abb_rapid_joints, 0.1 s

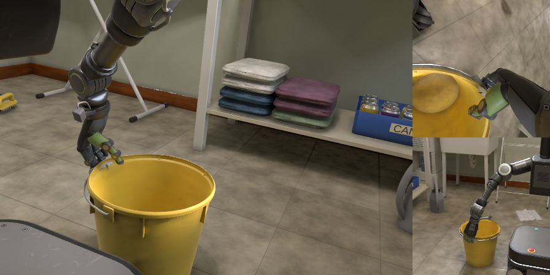R joints 80 -17 41 53 -85 -42 -17, 456 115 261, 25 -58 -78, 8 81 -58, 58, tips 16 13 113, 25 87 113, 6 87 114, -11 87 112, -28 84 97. Torso joints 354. Camera -225 -384 661, 88 33 -35, 39 -91 11
MoveAbsJ [80.2,-16.7,41.3,53.1,-85.2,-42.1,-16.7], vmax, fine, tool0;
g_MoveTo 58.3;
Set_thumb [16.3,12.7,113.5];
Set_index [24.8,87.2,112.9];
Set_middle [6.4,87.2,114.3];
Set_ring [-11.4,87.5,111.6];
Set_little [-27.6,84.0,96.7];
Set_torso [353.8];

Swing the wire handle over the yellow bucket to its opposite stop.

MoveAbsJ [76.2,-17.2,42.3,48.9,-87.3,-42.3,-18.1], vmax, fine, tool0;
g_MoveTo 58.1;
Set_thumb [16.3,13.2,113.5];
Set_index [24.9,86.5,112.9];
Set_middle [6.3,87.0,114.3];
Set_ring [-11.4,86.9,111.4];
Set_little [-27.9,86.9,95.9];
